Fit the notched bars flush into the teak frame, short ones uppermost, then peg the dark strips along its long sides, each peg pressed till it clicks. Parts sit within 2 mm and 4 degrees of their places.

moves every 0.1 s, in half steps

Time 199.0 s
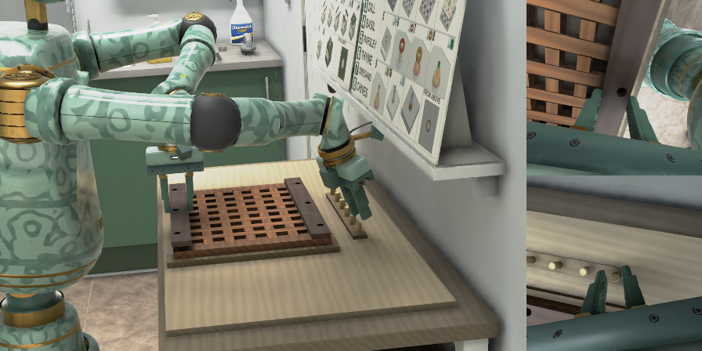C515 R537628651530594518550500413022e473564587 L448629674500600501401500489035e457548741

hold
R497504501 L499506502
R496510501 L499510502
R496514501 L499510502
R498514499 L500508500
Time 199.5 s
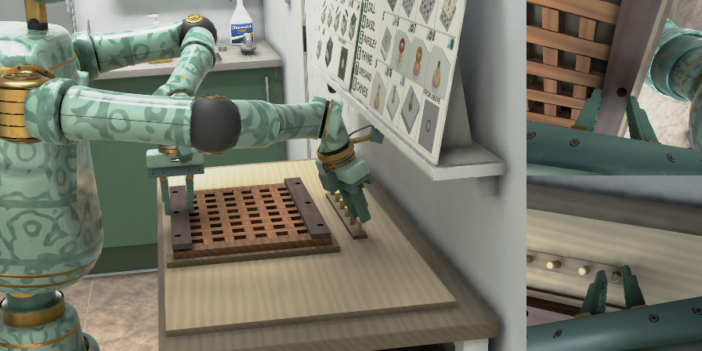C515 R537630652530594518550500413022e473565587 L448631675500600501401500489035e458550741

R500512500 L500506500
R500512500
hold
hold
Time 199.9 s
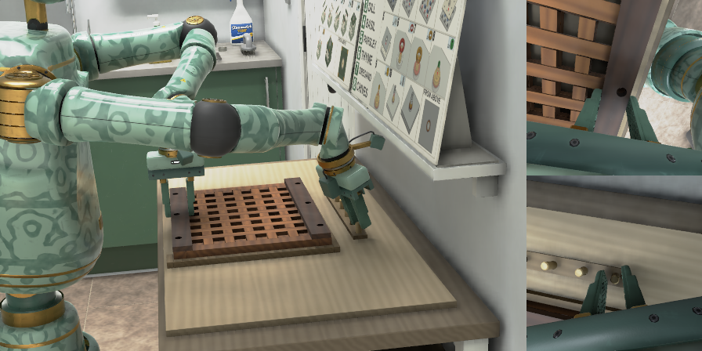C515 R537632652530594518550500413022e473567588 L448632675500600501401500489035e458550741

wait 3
L498502499
hold
hold
R498500499500500500478 L498504499500500500510
L498504499500500500509
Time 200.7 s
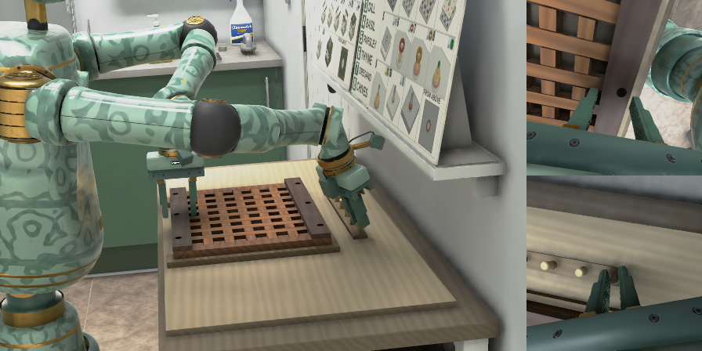C515 R537632651530594518550500413010e473567588 L448632675500600501401500489045e458551741

hold
hold
R500494500 L499494502
R500486500 L499484502
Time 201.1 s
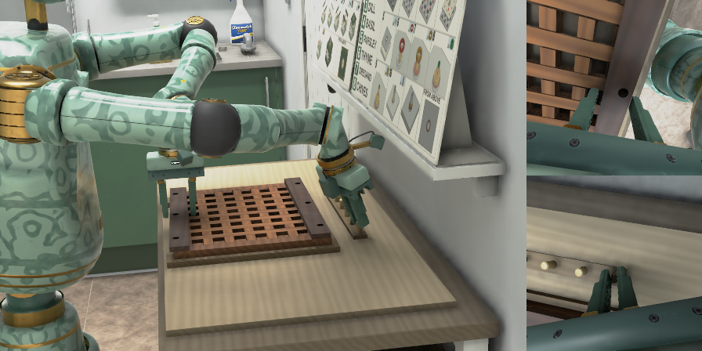C515 R537632651530594518550500413010e473567588 L448631675500600501401500489044e458550741

R497472501 L506472502500498500500
R496456501 L516460501498494499500
R486446497 L539460503496488499477
R471448492 L569468509492482499500
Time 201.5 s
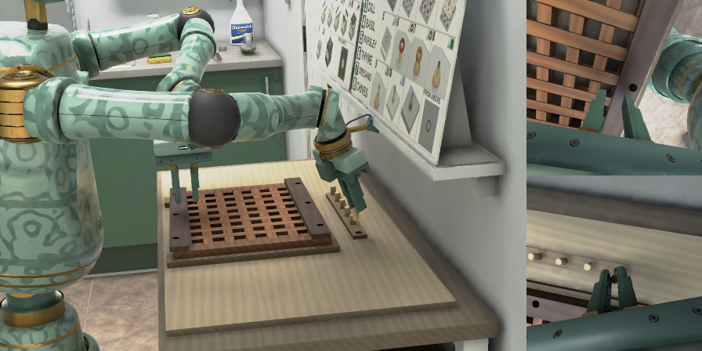C515 R535623651531594518550500413010e473563585 L454624676500600499401500483021e456545743

R453462484498500499500 L595480513488476498500
R433482479 L615490516487470496500
R429494478e483480446 L623496516485466493500
R437502479 L628498516485466493500
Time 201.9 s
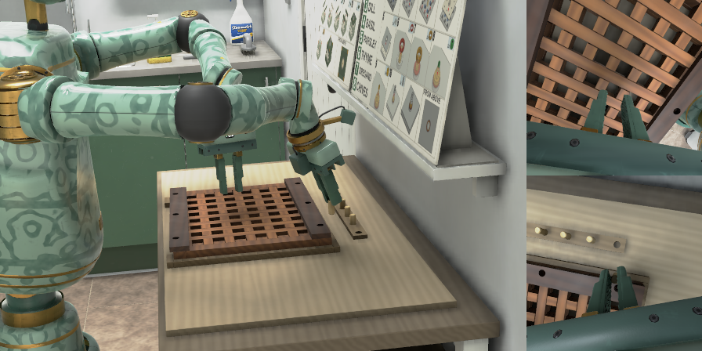C515 R522619647531593517549499413010e470558575 L478622679504599489408500462021e454548751

R456508485 L630500516485466493500
R479514493 L629500518486466491500
R492514497 L631500519487464489500
L631500517487464487500
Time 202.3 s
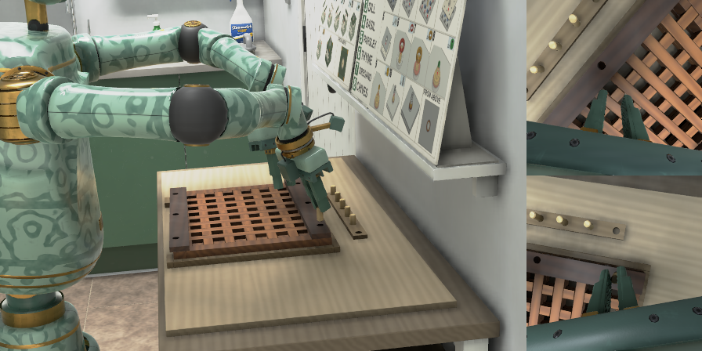C515 R518621645531594517550499413010e469558571 L506623683513598482420500440021e455554750

L626500515487466487500
L616502514489470488500
L597512512491474489500
L575520509494478492500
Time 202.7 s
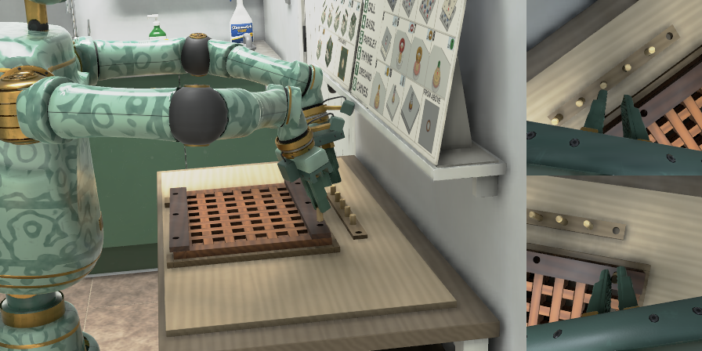C515 R518621645531594517550499413010e469558571 L528624687524595479434500425021e458560742

L547524505496486492500
L521524501
L505518497
L501508498
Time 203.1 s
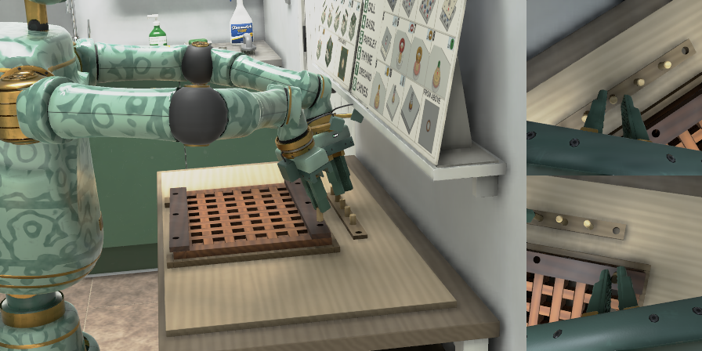C515 R518621645531594517550500413010e469558571 L533629687527594479437500422021e458564738

hold
hold
R498502499 L496490499500500500524
R498508499501500498500 L492480499
R500512500 L474474495502506501500
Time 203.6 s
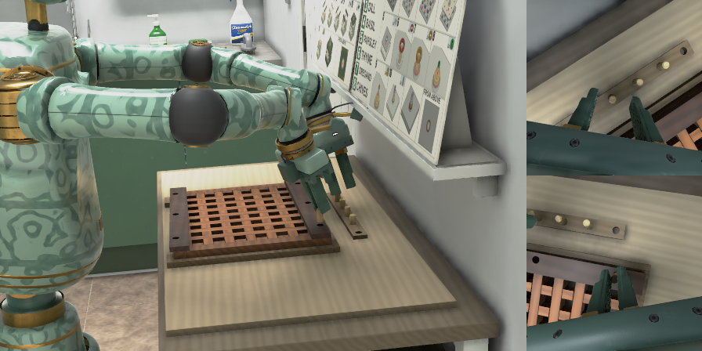C515 R518622645531594517550500413010e469558571 L532627687527594479437501422045e458563739

R500512500 L450472492501514503500e492472535
R499514502 L423478491501522503500e487470551
R499516502 L403486488501526503500
R499516502 L385496484503530505500
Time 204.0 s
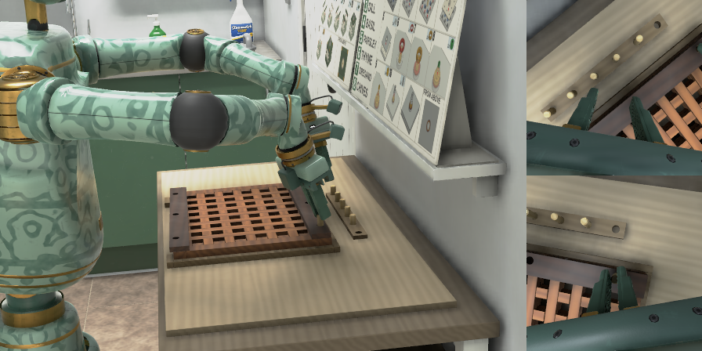C515 R518626645531593517550500413010e469560572 L518623685523594477427501431045e456558749

R500514500 L377500484504534506500
R500512500 L371500482504536506500
R500510500 L371500482503536505500
R500508500 L371500482503536505500
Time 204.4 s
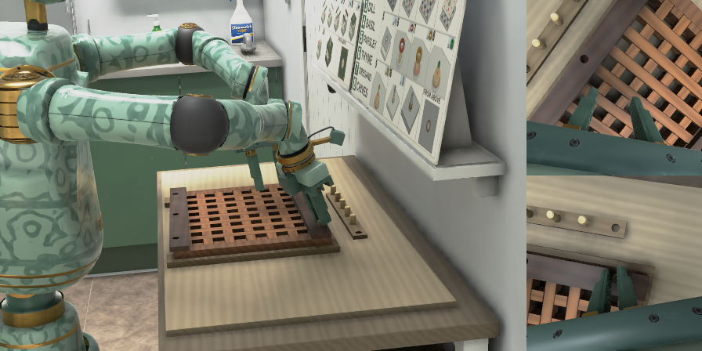C515 R518628645531593517550500413010e469562572 L492622681515596474413500451045e452556758

L370502484505534504500e490484516
L373502482505534504500
L375502483505534504500
L385504484505532504500
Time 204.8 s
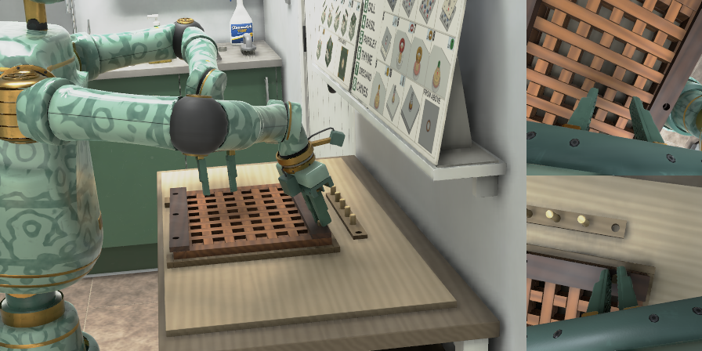C515 R518628645531593517550500413010e469562572 L466622677507596475404500473045e450553760

L401506488503528503500
L422510488503522503500
L441516493503516503500
L468518495501510503500
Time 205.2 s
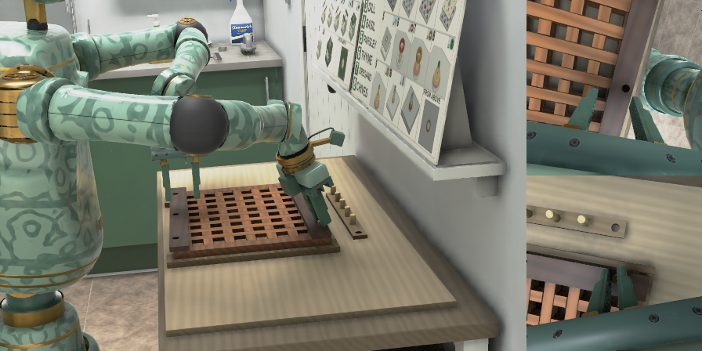C515 R518628645531593517550500413010e469562572 L449624675502597476401499489045e452553758

L488518498
L496512499
L500504500
hold
hold
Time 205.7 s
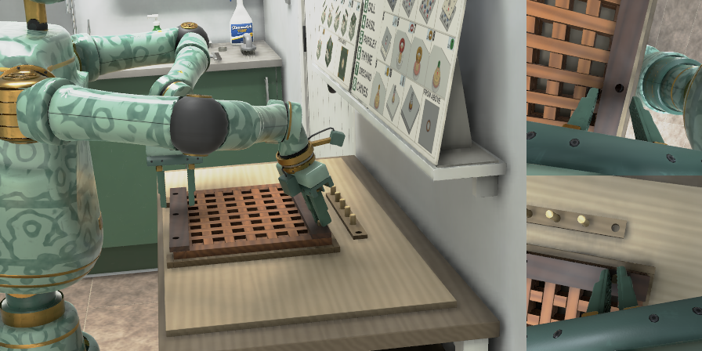C515 R518628645531593517550500413010e469562572 L447627674501597476400499491045e452555757

hold
R500504500500500500511 L500504500
L501510498
L501514498
L500516500
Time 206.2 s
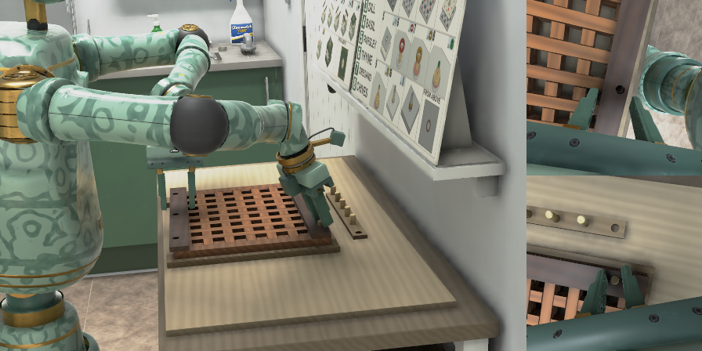C515 R519628645531593517549500413021e469562572 L447629674501597476400498491045e452557757

L500514500
R497502501 L500512500
R497490501
R501480498 L499502502501500498500
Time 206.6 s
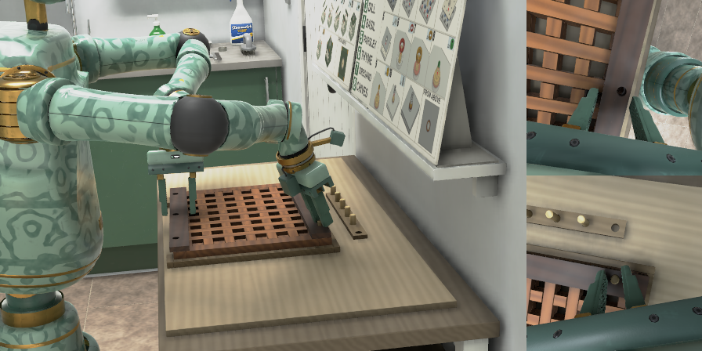C515 R518628645531593517550500413021e469562572 L448631674501597476400498491045e452559757

R508478488
R513488479
R510500482
R505508491
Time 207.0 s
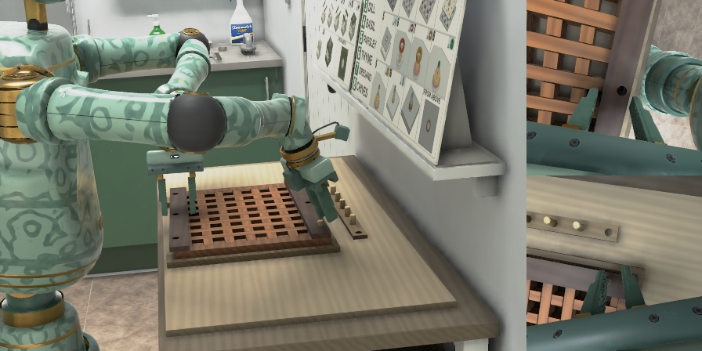C515 R521625642531593517550500413021e468561570 L448631674501597476400499491045e452559757

R501516498
R500524500
R499526502
R497526501
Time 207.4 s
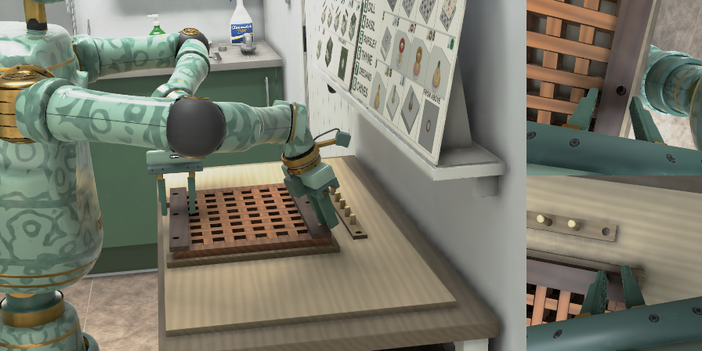C515 R521628642532593518549500413021e468562570 L447631674502597476400499491045e452559757

R498520499
hold
hold
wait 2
L504500499
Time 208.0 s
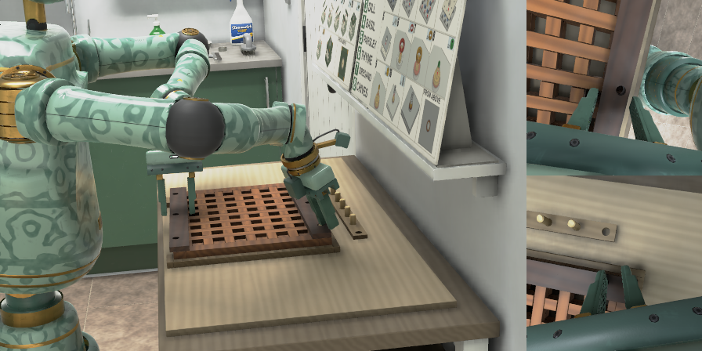C515 R521628642532593518549500413021e468563570 L447631674502597476400499491045e452559757

hold
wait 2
R497512501 L502498501500500500460
R499500502 L502498501500500500460
R499484504 L503498499500500500460
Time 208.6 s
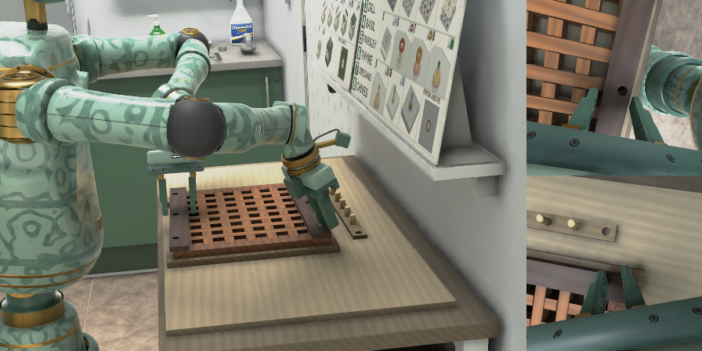C515 R521628642531593517549500413021e468562570 L448631674501597476400499491045e452559757

R501470511500498500500
R505470529500492500500 L498500499
R511482550500488500500 L497500501
R518492578500482500500 L499496502500500500462
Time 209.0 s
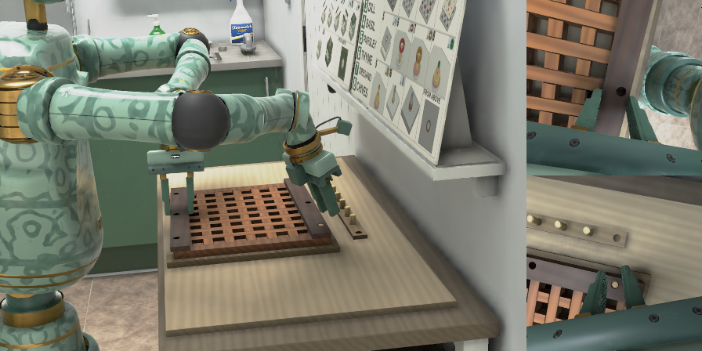C515 R522623648530593519554500416021e470560575 L448631674501597476400499491035e452559757

R522496596500476500500 L499490502
R525498612500474500500 L500488500500496500500
R525498618500472500500 L503490499
R525502614500472500500 L503494499499498497500
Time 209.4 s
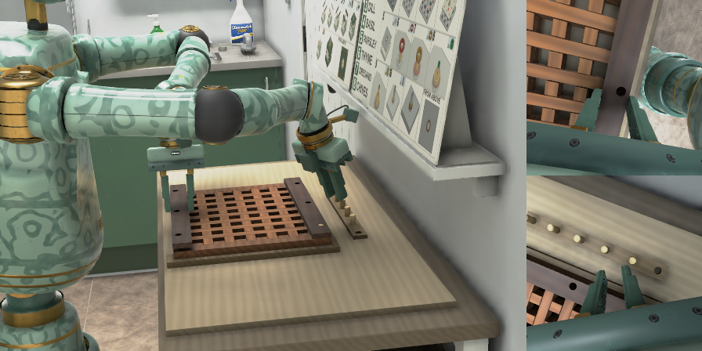C515 R527623670525594524568500427021e475563596 L448629674502597477401499489035e452557757

R525504601500476500500
R518510578501482498500
R512516557501486498500
R508520532
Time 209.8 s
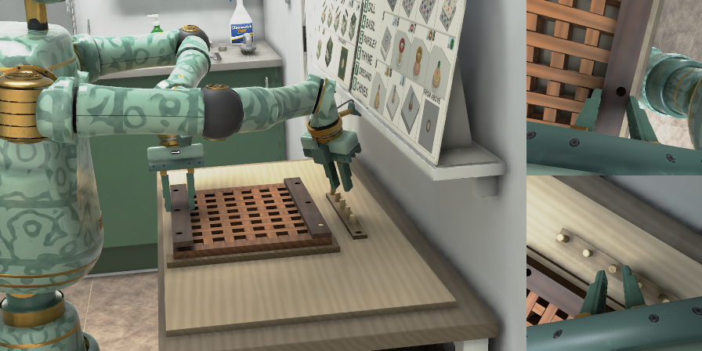C515 R531625688521594527578500438021e473567617 L448629674503597476401500489035e452557757

R504520512
R502510501501500498500
hold
hold
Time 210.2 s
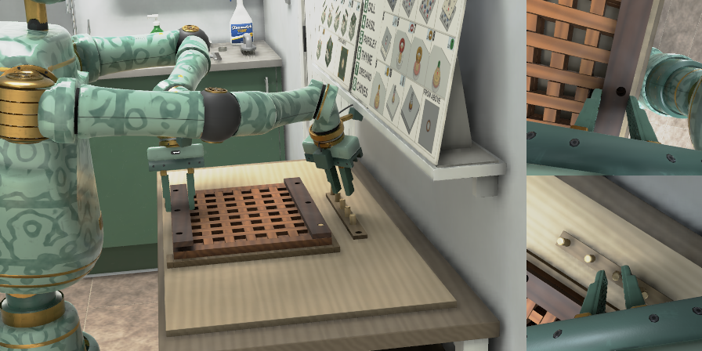C515 R532628689522594528579500438021e472568619 L448629674503597476401500489035e452557757

R498500499
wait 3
L497498501
L496498501
hold
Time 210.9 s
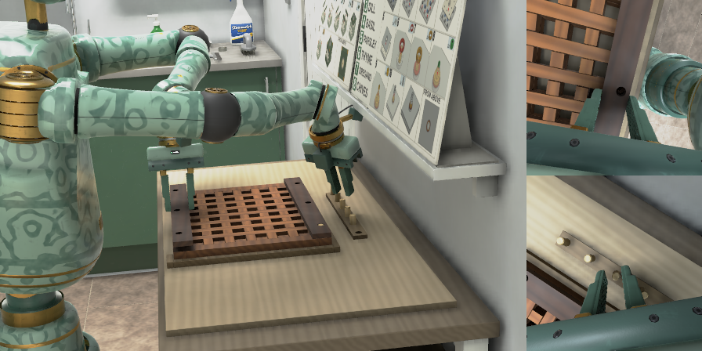C515 R532628689522594528579500438021e472569619 L448629674503597476401500489035e452557757

hold
hold
R500504500 L499504497
R500510500 L499506497
R500514500 L499508497
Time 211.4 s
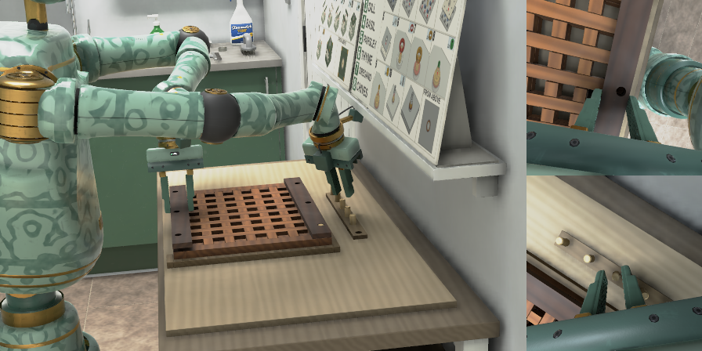C515 R532629689522594528579500438021e472569619 L448630674503597476401500489035e452557756

R500514500 L500508500
R498512499
R498510499 L498504499
R498506499 L498502499
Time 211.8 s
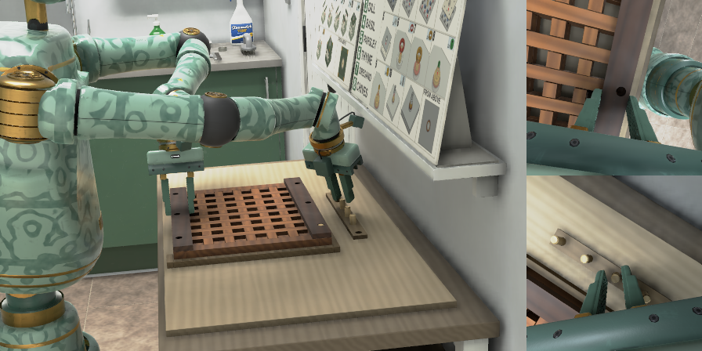C515 R532632689522594528579500438021e472571620 L448631674503597476401500489035e452558756

hold
hold
hold
R500500500500500500479 L498502499500500500517
hold
